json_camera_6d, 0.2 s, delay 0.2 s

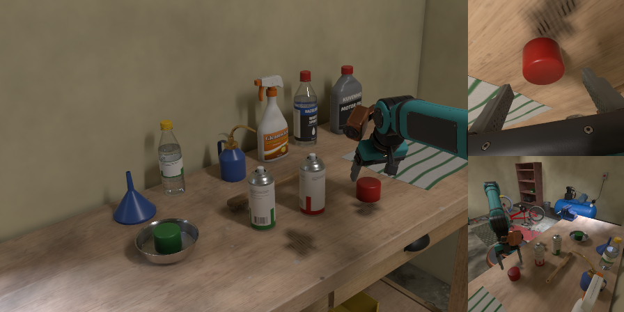R 356 45 1319, -3 61 80, -98 14 -14, 88. Camera 707, -6 -90 -43
{"arm": {"position": [0.356, 0.045, 1.319], "rotation": [0.195, 0.784, -0.589, -0.980, 0.137, -0.142], "gripper": 0.088}}

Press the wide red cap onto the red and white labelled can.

{"arm": {"position": [0.357, 0.081, 1.363], "rotation": [0.187, 0.784, -0.592, -0.982, 0.133, -0.135], "gripper": 0.085}}
